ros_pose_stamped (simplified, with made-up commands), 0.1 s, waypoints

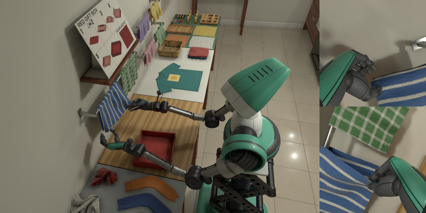R 726 -101 271, 70 69 17, 71 -68 -18, 0, tips 14 44 124, 22 50 126, 2 48 124, -12 47 122, -28 49 110. L 776 139 262, 71 -68 17, -70 -69 19, 40, tips 15 -19 124, 21 -74 126, 4 -74 125, -12 -74 122, -27 -77 109. Base. Camera 189 922 1303, 23 -69 -68, -96 -26 -6
right_pose: {position: {x: 0.7257, y: -0.1007, z: 0.2714}, orientation: {x: -0.616, y: -0.189, z: -0.679, w: 0.351}}
right_gripper: {position: 0.0000}
right_thumb: {thumb_x: 0.0138, thumb_y: 0.0442, thumb_z: 0.1241}
right_index: {index_x: 0.0215, index_y: 0.0504, index_z: 0.1257}
right_middle: {middle_x: 0.0022, middle_y: 0.0477, middle_z: 0.1242}
right_ring: {ring_x: -0.0124, ring_y: 0.0473, ring_z: 0.1219}
right_little: {little_x: -0.0279, little_y: 0.0487, little_z: 0.1096}
left_pose: {position: {x: 0.7758, y: 0.1392, z: 0.2617}, orientation: {x: 0.617, y: -0.181, z: 0.681, w: 0.351}}
left_gripper: {position: 0.0397}
left_thumb: {thumb_x: 0.0152, thumb_y: -0.0191, thumb_z: 0.1240}
left_index: {index_x: 0.0210, index_y: -0.0737, index_z: 0.1255}
left_middle: {middle_x: 0.0042, middle_y: -0.0740, middle_z: 0.1252}
left_ring: {ring_x: -0.0121, ring_y: -0.0743, ring_z: 0.1219}
left_little: {little_x: -0.0271, little_y: -0.0768, little_z: 0.1094}
base: {forward: 0.0000, left: 0.0000, turn_left: 0.000}

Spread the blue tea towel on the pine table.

right_pose: {position: {x: 0.7263, y: -0.1009, z: 0.2710}, orientation: {x: -0.615, y: -0.189, z: -0.680, w: 0.351}}
right_thumb: {thumb_x: 0.0216, thumb_y: 0.0856, thumb_z: 0.0977}
right_index: {index_x: 0.0180, index_y: 0.0236, index_z: 0.1118}
right_middle: {middle_x: 0.0054, middle_y: 0.0380, middle_z: 0.1185}
right_ring: {ring_x: -0.0124, ring_y: 0.0477, ring_z: 0.1220}
right_little: {little_x: -0.0279, little_y: 0.0496, little_z: 0.1096}
left_pose: {position: {x: 0.7763, y: 0.1389, z: 0.2616}, orientation: {x: 0.617, y: -0.181, z: 0.681, w: 0.351}}
left_gripper: {position: 0.0402}
left_thumb: {thumb_x: 0.0154, thumb_y: -0.0183, thumb_z: 0.1246}
left_index: {index_x: 0.0209, index_y: -0.0743, index_z: 0.1252}
base: {forward: 0.0004, left: 0.0002, turn_left: 0.000}
